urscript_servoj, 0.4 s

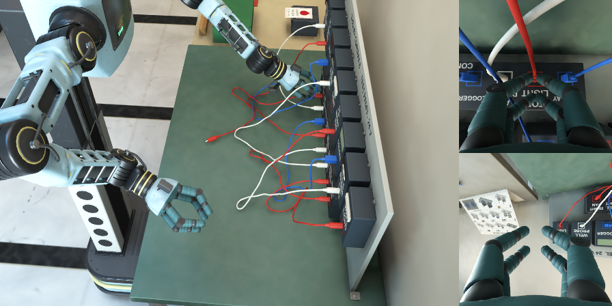R joints 22 99 -90 136 -46 -70 45, 354 -421 226, 87 -32 -37, 35 94 0, 18, tips 19 -17 131, 19 17 131, -19 17 131, -19 -17 131. L joints 42 28 -75 66 -14 -36 -2, 656 181 96, 85 0 -53, 1 100 0, 2, tips 19 8 131, 19 -11 131, -19 -6 130, -19 6 131. Torso joints 900. Base. Camera 466 -966 1112, -5 64 -76, 100 8 0
servoj([0.3798, 1.7200, -1.5739, 2.3718, -0.7945, -1.2289, 0.7838]) # right
rq_move(214) # right
set_thumb([0.019, -0.017, 0.131]) # right
set_index([0.019, 0.017, 0.131]) # right
set_middle([-0.019, 0.017, 0.131]) # right
set_ring([-0.019, -0.017, 0.131]) # right
servoj([0.7390, 0.4864, -1.3103, 1.1501, -0.2421, -0.6253, -0.0389]) # left
rq_move(250) # left
set_thumb([0.019, 0.008, 0.131]) # left
set_index([0.019, -0.011, 0.131]) # left
set_middle([-0.019, -0.006, 0.130]) # left
set_ring([-0.019, 0.006, 0.131]) # left
set_torso([0.900])
set_base([0.000, 0.000, 0.0000])

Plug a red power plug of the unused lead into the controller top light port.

servoj([0.3784, 1.7218, -1.5756, 2.3737, -0.7976, -1.2309, 0.7859]) # right
rq_move(213) # right
set_middle([-0.019, 0.016, 0.131]) # right
servoj([0.7325, 0.4918, -1.3072, 1.1614, -0.2556, -0.6306, -0.0303]) # left
rq_move(255) # left
set_thumb([0.018, 0.005, 0.130]) # left
set_index([0.019, -0.005, 0.129]) # left
set_middle([-0.019, -0.003, 0.129]) # left
set_ring([-0.019, 0.002, 0.129]) # left
